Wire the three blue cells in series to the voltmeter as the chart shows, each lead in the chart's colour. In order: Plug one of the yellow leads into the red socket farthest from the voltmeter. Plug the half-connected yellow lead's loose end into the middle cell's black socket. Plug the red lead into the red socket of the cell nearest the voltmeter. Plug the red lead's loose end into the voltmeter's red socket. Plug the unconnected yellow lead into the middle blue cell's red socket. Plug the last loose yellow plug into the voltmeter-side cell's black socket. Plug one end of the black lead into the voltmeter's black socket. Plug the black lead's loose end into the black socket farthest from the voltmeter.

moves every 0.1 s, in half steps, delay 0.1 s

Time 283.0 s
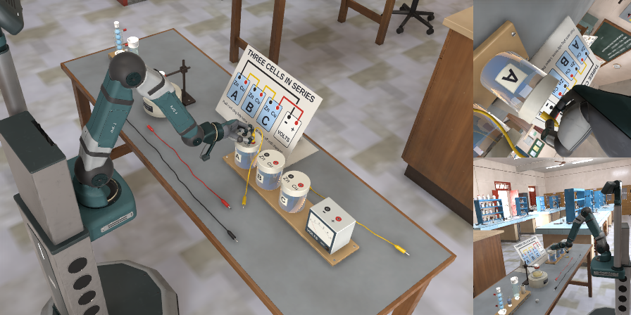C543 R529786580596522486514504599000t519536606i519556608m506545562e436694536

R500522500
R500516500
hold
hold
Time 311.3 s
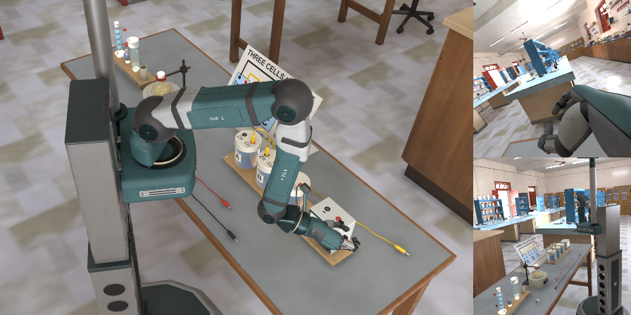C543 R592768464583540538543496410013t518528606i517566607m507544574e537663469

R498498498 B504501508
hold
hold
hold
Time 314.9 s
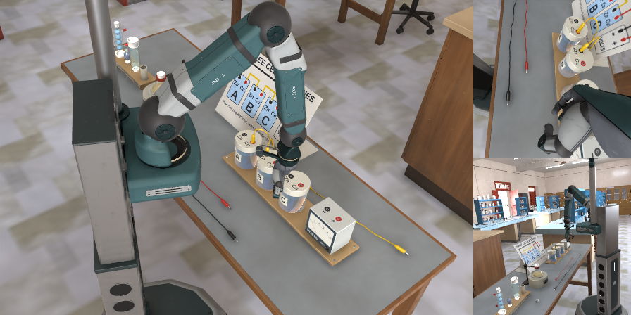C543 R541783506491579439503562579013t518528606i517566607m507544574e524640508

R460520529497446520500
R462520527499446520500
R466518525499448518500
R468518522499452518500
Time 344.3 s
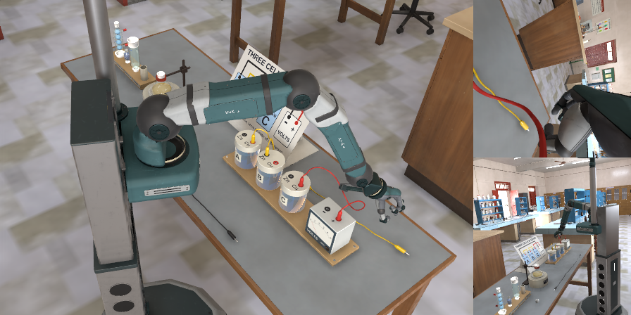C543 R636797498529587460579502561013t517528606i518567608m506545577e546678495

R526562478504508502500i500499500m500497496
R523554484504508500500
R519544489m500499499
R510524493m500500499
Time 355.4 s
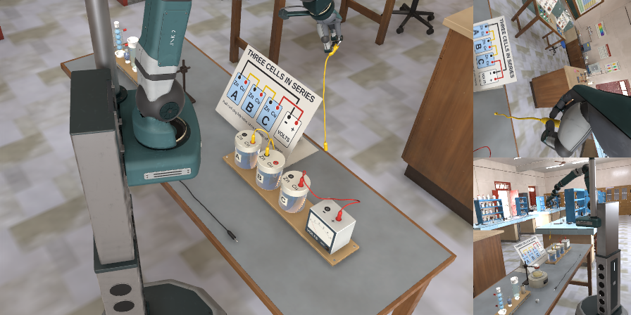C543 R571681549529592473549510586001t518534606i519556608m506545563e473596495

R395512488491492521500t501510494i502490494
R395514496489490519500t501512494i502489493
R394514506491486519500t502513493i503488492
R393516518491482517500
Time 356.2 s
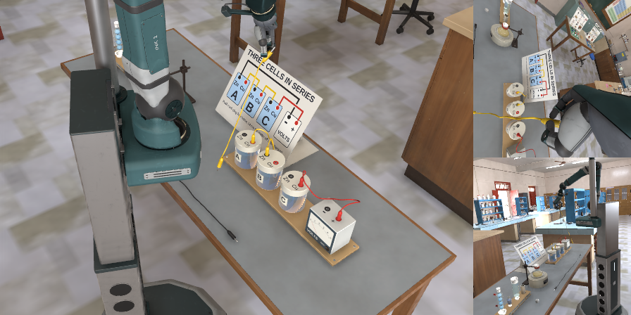C543 R526687549515592465525531592001t517534606i518556608m506545563e456596483

R407534567494466506500
R411536573494466504500
R413536577496466504500
R416536578496468504500
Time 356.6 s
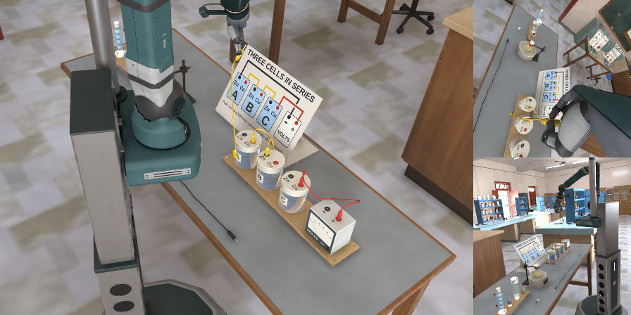C543 R508694561520591464501536593001t517534606i518556609m506545563e460596485

R416538578496470502500
R416540578498470502500
R415540576498472502500
R421544570496476502500
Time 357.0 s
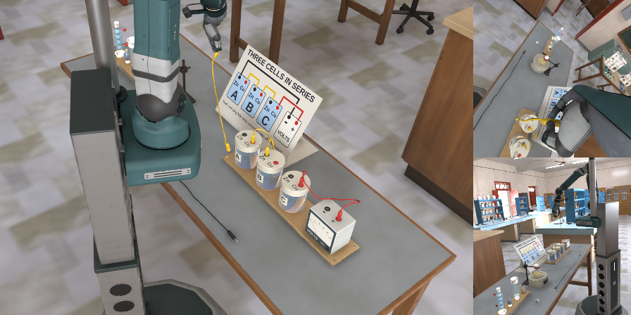C543 R492703577527590467478539589001t517534606i518556609m506545563e466596498

R430552561494480502500
R451560542492488503500
R472564522490496503500
R488564505490500503500
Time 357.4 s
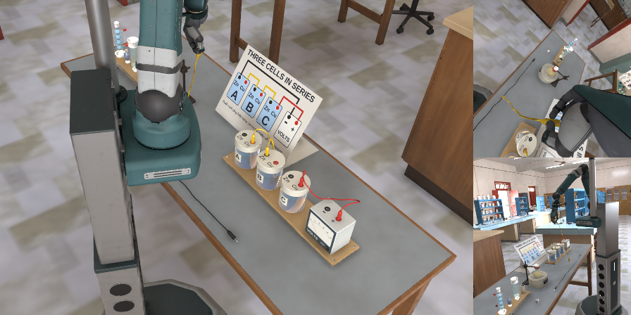C543 R479714589530589466465544583001t517534606i518556609m506545563e467600515

R501564492490504503500
R513564483492508503500t502513493i503488492
R524564474494512502500t502508496i502492495
R539566459496516502500t501507497i501493496
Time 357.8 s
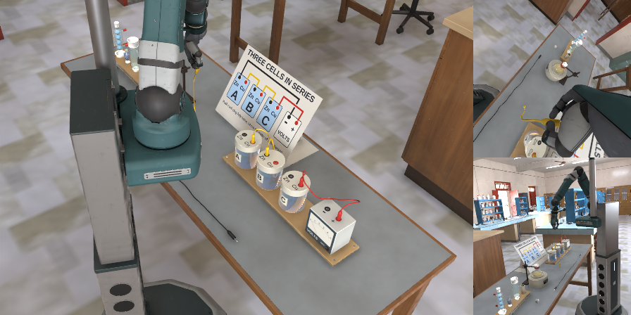C543 R479728588528586458467550580001t517534606i518556609m506545563e469604527

R550570446498520500500t502508496i502492495
R556570442500522500500t501510495i502491494
R560568441500524500500t501511494i502489493
R560568439500524500500t502512494i502488493
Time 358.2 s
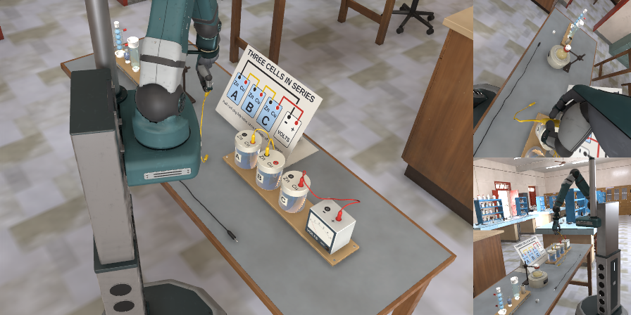C543 R487741579521586453477551583001t517534607i519556608m506545563e475609533

R560568439502524500500t502514493i503487492
R560568437504524498500t502515492
R557568436506524498500i503487491
R555568432508524495500
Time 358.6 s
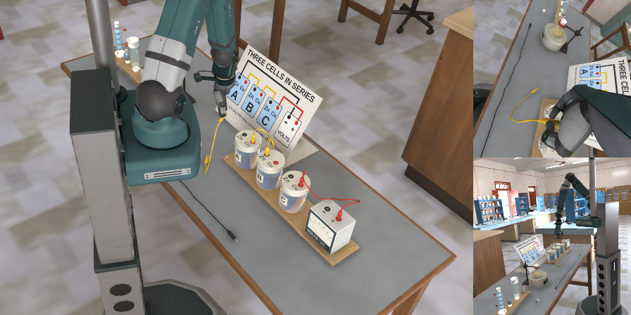C543 R501758564511586450495551586001t517534607i518556608m506545563e487615538

R553568430511524491500
R551568430513524489500
R549568428515522487500
R547568426517522481500
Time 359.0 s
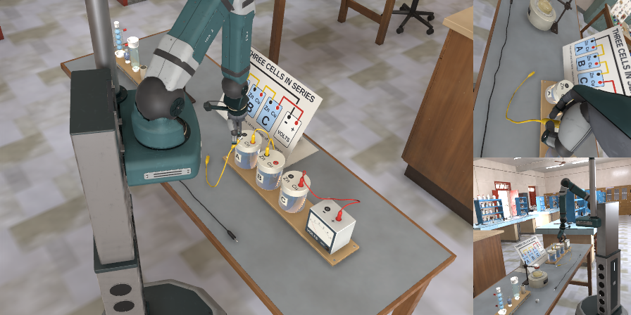C543 R512773550507589455514544589001t517534607i519556608m506545563e503626541

R545568425516522479500
R542570423516520475500
R540570421516520471500
R540570421514522471500
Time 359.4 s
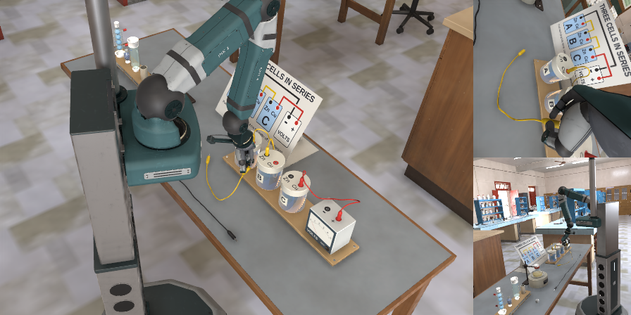C543 R522789535513593465534529589001t517534607i519556608m506545563e523644538

R540570423512522469500
R538572423510522469500
R537570425506522469500t502515491i502488494
R531562436504520474500
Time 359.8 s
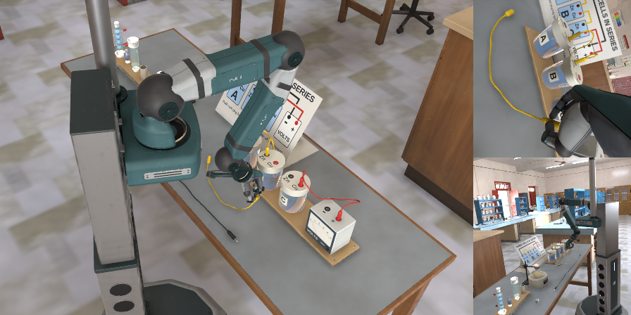C543 R531804519527591470554512583001t517534608i519555607m506545563e540672526

R524552450503516480500
R518540467501510486500
R512530479499506492500t502514491i500490494
R511526485500506496500t502512492i500491494
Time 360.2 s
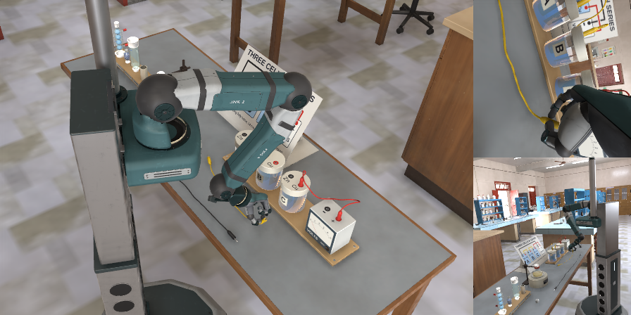C543 R537816509537587468565501576000t518534607i521555608m506545563e544691514

R509528485t501508495i499495497
R509526487500504500500
R509522489500504500500t501507496
R506514494
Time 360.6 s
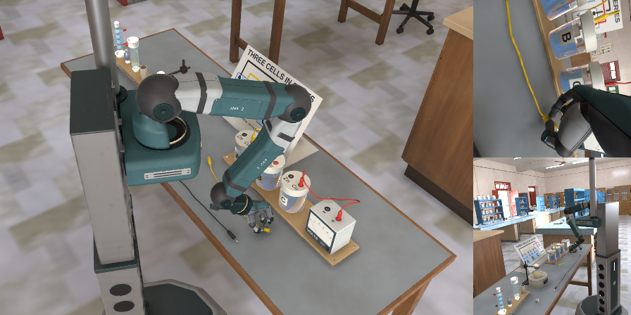C543 R539821506537587466567500574001t518535607i519556609m506545563e545696510

Rt501508496i501493496
Rt501509495i501492495
Rt502511495i502491495
Rt502513493i503489493
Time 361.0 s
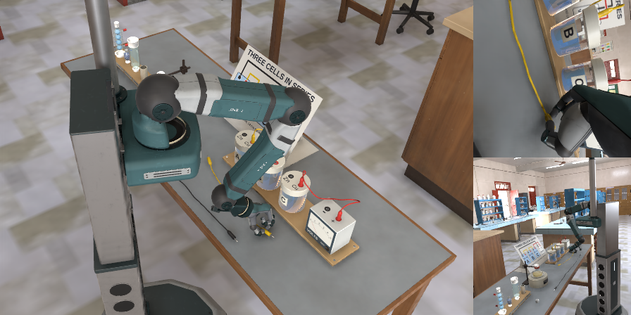C543 R539823505537587466568500573001t518534606i518556608m506545563e545697509

Rt502514493i503487493
Rt502514493i500487492
hold
hold
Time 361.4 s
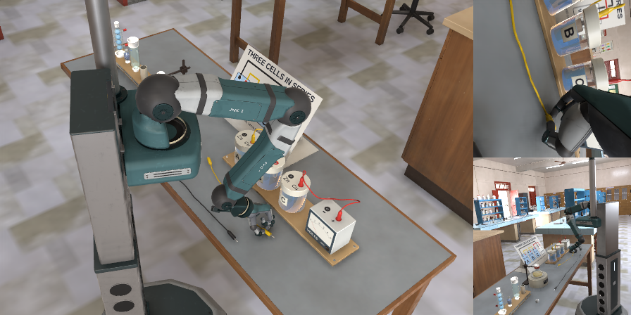C543 R539823505537587466568500573001t516535607i518556609m506545563e545698509

hold
R505502486500506500500
R510502471500512500500
R513504465500514500500
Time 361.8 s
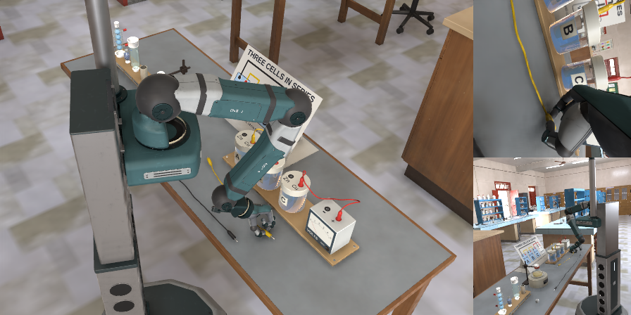C543 R540823504536587465569500572001t517535607i518556609m506545563e545698508

R513504465500514500500t502511494i502490494
R508500473500510500500t501504498i501496498
R505496484t500499500i500501500
R503486492500502500500t500496501i500503500
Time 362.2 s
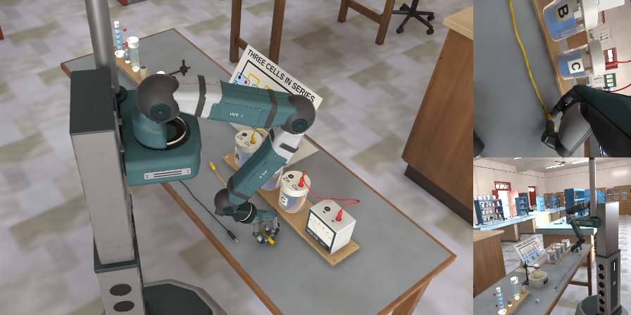C543 R542823497532587462576500565001t517534607i518556609m506545563e546697501

R500478498t500494501i499506500
R500482500500500500500t500494500i499509499m500499505
Rm500498507
Rt500499499m500498507
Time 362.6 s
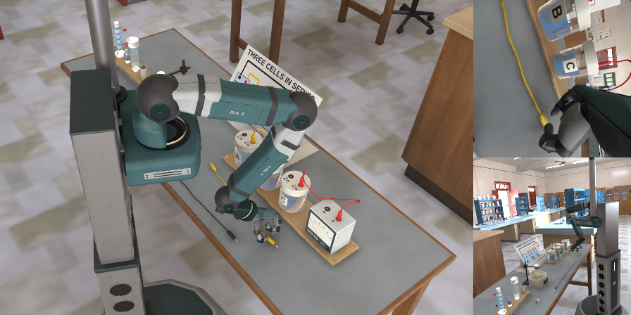C543 R542819496532587462576500565011t517528607i518564608m506544566e547694500

Rm500500506
Rm500501504
Rm500501503
hold
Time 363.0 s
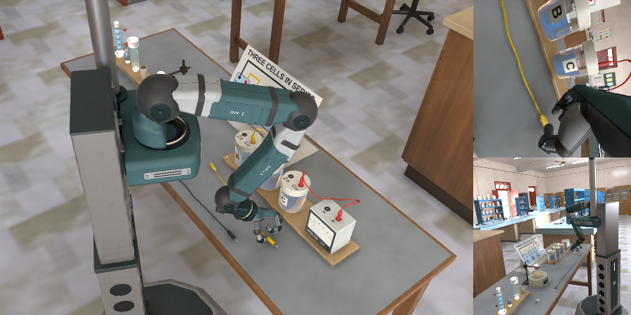C543 R542819496532587462576500565012t517528606i517566607m506543573e547694500

hold
R502510498
R504520496t500505500i500495500
R502522498
R500518500500500500500i500495500
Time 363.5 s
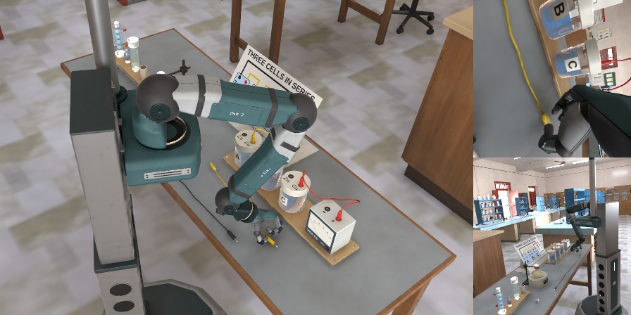C543 R543822496532587462577500564011t517529606i517565608m506543574e547695499

R500510500i500495500
Rt500501500i500495500
Rt500502500
Rt500503500i500496500
